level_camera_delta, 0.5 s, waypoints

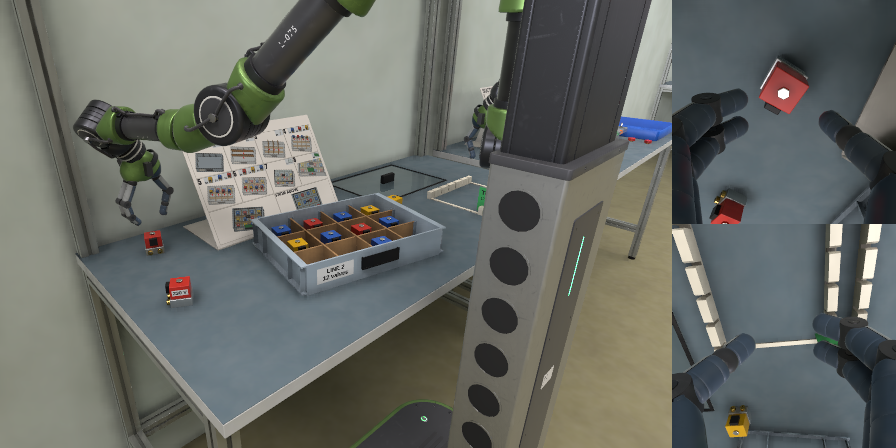R 453 360 1332, 0 100 0, 69 0 -73, 44, tips 0 -31 146, 12 30 147, -12 30 147. L -444 411 975, 0 100 0, 65 0 76, 53, tips 0 36 145, 12 -35 147, -12 -35 147. Base. Camera 512, 0 41 91, 100 -1 0

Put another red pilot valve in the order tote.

R500500500500500500499t500501500i500500500m500499500 L500550499500500500501t500500500i500500500m500500500 B500500500
